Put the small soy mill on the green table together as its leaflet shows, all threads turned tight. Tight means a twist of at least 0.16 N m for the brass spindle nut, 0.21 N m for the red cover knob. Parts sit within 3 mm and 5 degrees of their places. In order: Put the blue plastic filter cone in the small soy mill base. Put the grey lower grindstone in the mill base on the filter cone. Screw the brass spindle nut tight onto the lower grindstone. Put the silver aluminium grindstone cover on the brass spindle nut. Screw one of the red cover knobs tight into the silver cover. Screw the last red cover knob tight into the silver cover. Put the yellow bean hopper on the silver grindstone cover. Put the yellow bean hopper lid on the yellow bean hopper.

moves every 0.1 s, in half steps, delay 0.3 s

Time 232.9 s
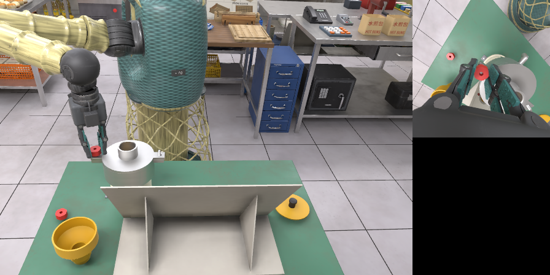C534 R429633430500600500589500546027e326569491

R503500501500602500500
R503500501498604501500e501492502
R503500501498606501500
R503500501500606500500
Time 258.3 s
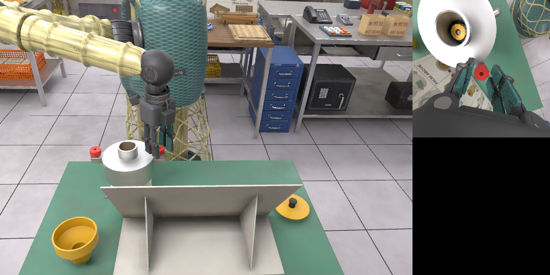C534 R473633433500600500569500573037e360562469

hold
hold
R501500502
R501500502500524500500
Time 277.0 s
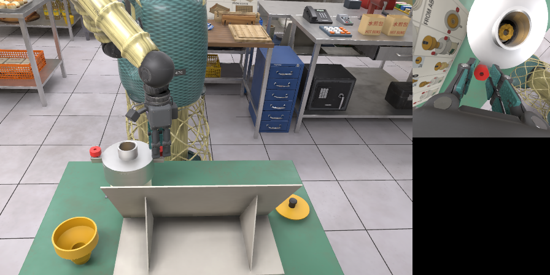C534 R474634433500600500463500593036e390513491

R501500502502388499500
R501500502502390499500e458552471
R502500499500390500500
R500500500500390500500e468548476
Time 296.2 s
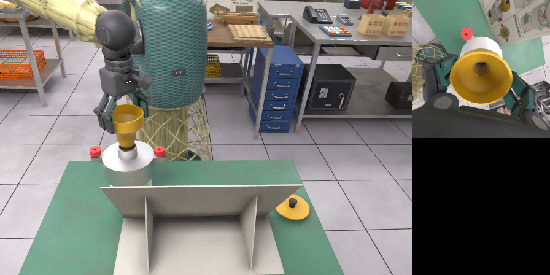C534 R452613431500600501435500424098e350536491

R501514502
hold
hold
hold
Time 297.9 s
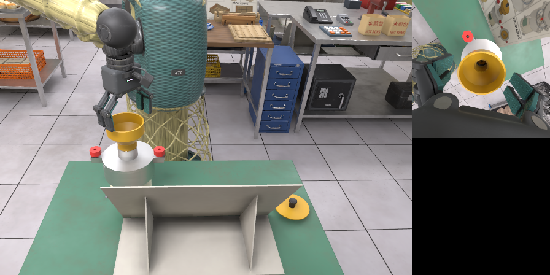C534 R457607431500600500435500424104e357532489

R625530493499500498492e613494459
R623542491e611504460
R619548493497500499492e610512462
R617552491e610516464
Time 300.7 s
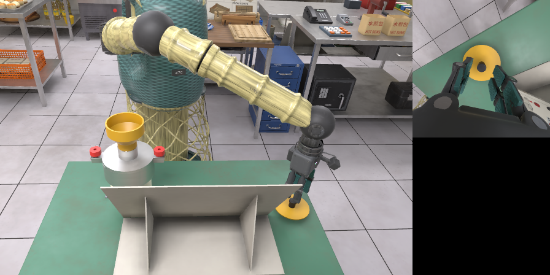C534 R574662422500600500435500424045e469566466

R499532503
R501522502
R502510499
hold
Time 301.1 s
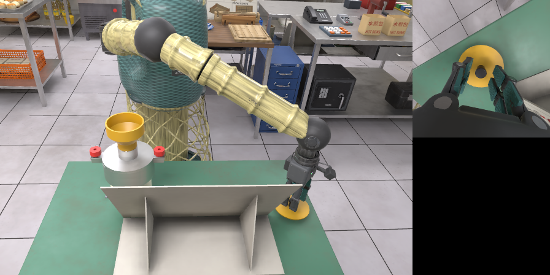C534 R573671422500600500435500424045e470570465

hold
R499500503500500500460
R500500500500500500460
R500500500500500500460
R500500500500500500469
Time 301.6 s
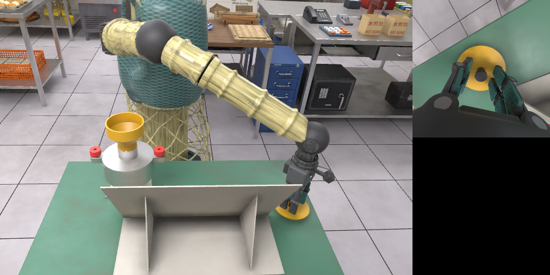C534 R573672422500600500435500424045e470571465

hold
hold
hold
hold
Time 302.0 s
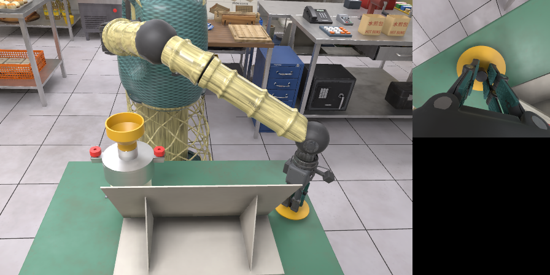C534 R573672422500600500435500424020e470571465

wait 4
R496470499e489488499
R487438500e477468501
R463414503e454442500
R439410504e430428498
R424408505e416424499
R416408507e413428502
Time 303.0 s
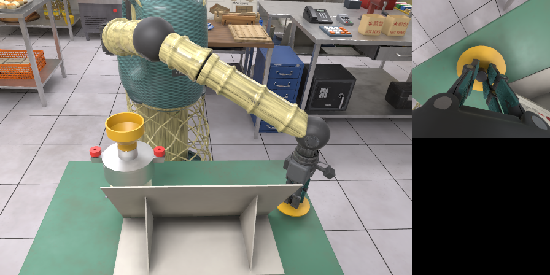C534 R571663422500600500435500424020e465564465

R414408508e410432507
R414410508e411436511
R414412506e412440514
R413412504e411446517
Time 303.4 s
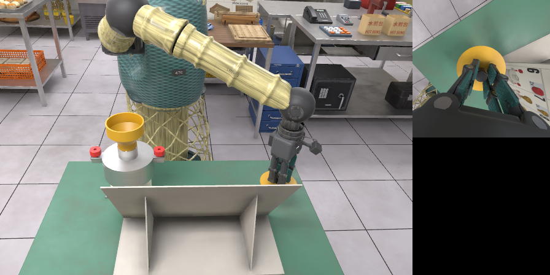C534 R555644424500600499435500424020e446548466

R409414505e410450519
R408418505e408454522
R404422507e405460523
R400428508e403466526
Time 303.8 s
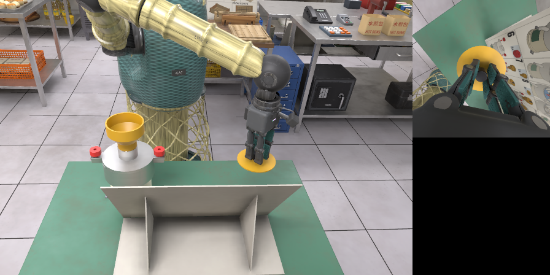C534 R536625425501600500435500424020e426535469

R395436507e402472528
R392442508e398478529
R387452508e394484530
R383460509e393490533
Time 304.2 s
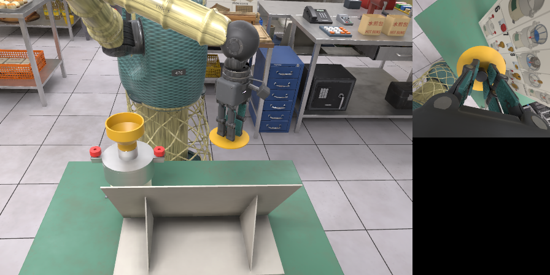C534 R515609427501600499435500424020e404527475

R381470509e393500533
R379478508e393508533
R377484509e392514535
R377488509e395518539
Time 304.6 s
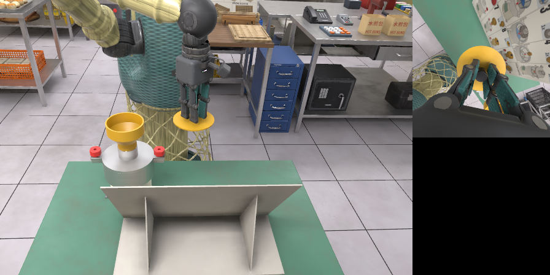C534 R490599429501600500436500424020e381525482

R383494509e401524539
R395502507e412528533
R430518505
R465530502
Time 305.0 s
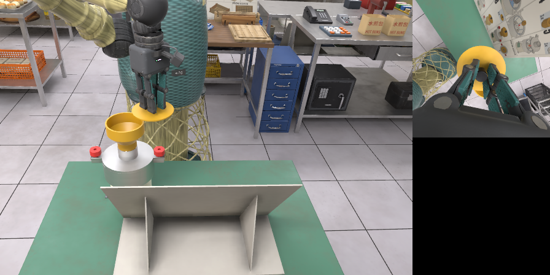C534 R464596430501600500435500424020e357529491

R490524501
hold
hold
hold
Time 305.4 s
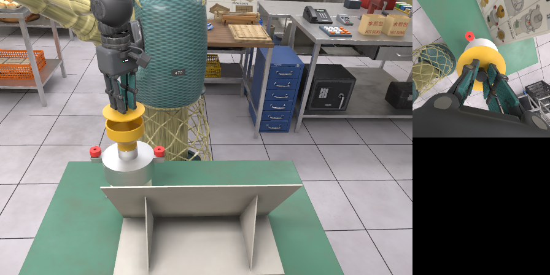C534 R451600431500600500435500424020e349533493

hold
hold
hold
hold
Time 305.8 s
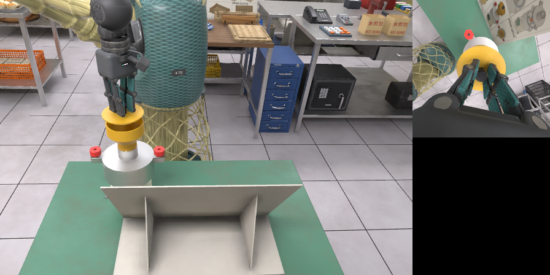C534 R451601431500600500435500424020e349533493

hold
R503498501
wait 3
R501516502
R501530502
R501532502
R500524500
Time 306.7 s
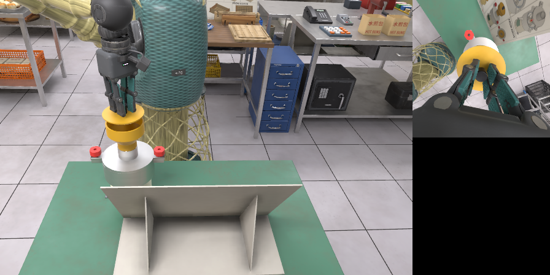C534 R451602432500600500435500424020e349533493

R501514502
hold
hold
hold
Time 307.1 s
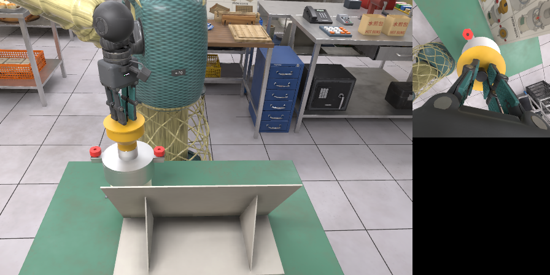C534 R451607432500600500435500424020e349535492

R500502500500500500520
hold
hold
hold
hold
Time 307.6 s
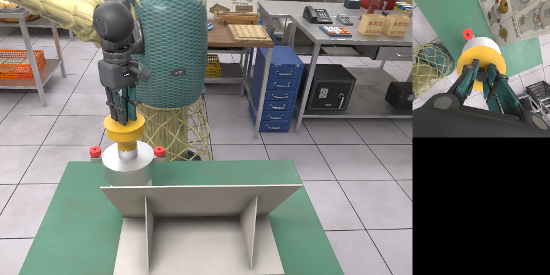C534 R451607432500600500436500424032e349535492

hold
R503470501e499498503
R500436500500500500506e499488511
R487410498e494482521
R469402493500500500519e487482527
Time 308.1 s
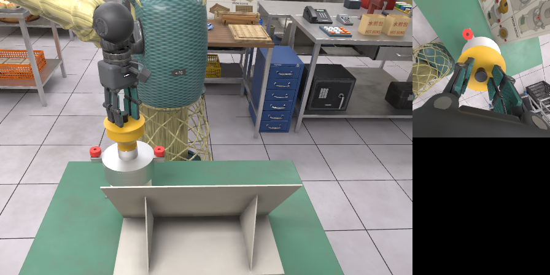C534 R451607432500600500436500424040e349535492

R441422485e469498528
R420450479500500500513e456514526
R425474479e460518521
R443486486e473514513
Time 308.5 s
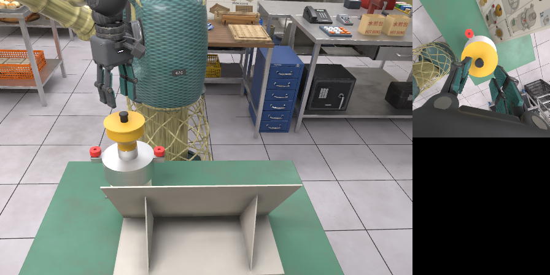C534 R447588431500600500436500424061e345532498

R473492494e487508506
hold
R502500499501500502500
hold
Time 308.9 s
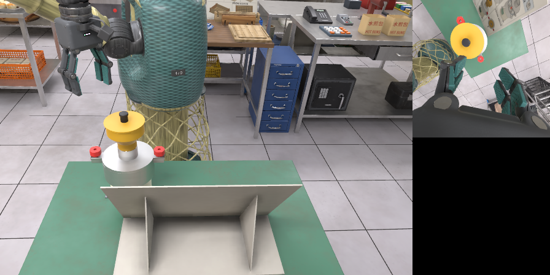C534 R432582427501600500435501424070e338535501

hold
R501500502
hold
hold
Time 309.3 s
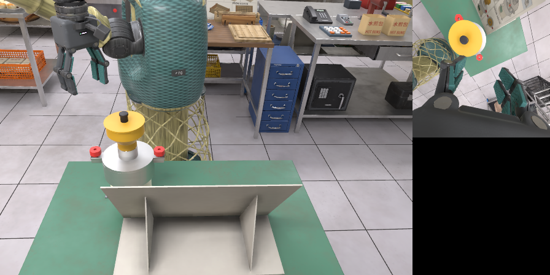C534 R432582427500600500435500424070e339535501

hold
hold
hold
hold
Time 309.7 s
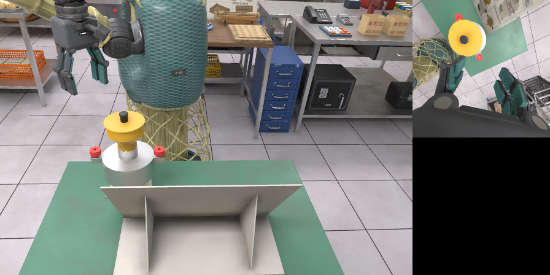C534 R432582427500600500435500424070e339535501

hold
hold
hold
hold
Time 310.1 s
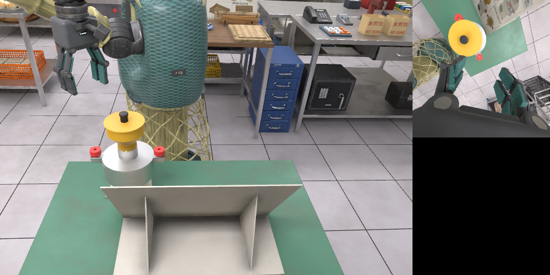C534 R432582427500600500435500424070e339535501

done
